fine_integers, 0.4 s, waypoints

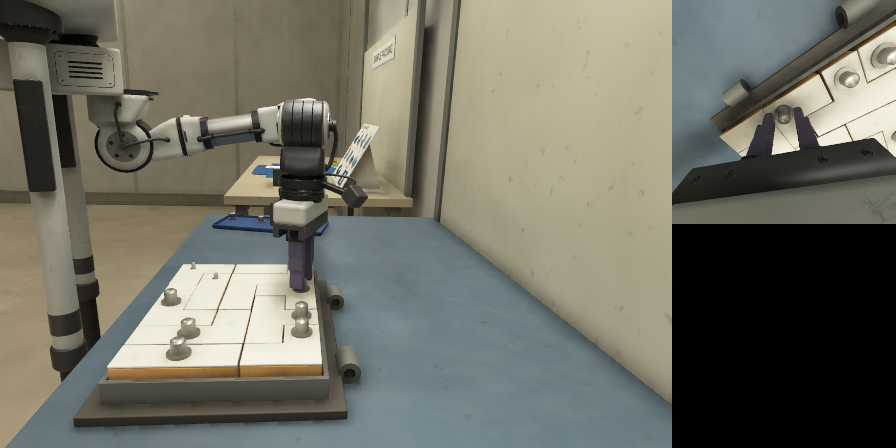R 463 -430 74, 0 0 -100, -64 -77 0, 28. Base. Camera 243 -1010 316, 42 87 -25, 91 -42 3
46336,-43025,7392,29484,-10742,-28,2782,0,0,0

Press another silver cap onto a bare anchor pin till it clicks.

47056,-39775,9974,29498,-10752,-32,2782,-13,-20,-2
